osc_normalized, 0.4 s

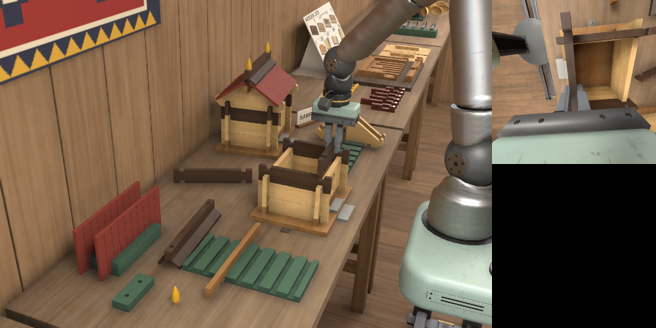R 370 -139 189, 0 0 -100, 100 -1 0, 11. Base. Camera 78 1155 787, 34 -83 -45, -92 -38 1

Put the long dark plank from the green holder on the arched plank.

[-0.003, 0.001, -0.048, 0.000, 0.000, 0.000, 0.99, 0.000, 0.000, 0.000]
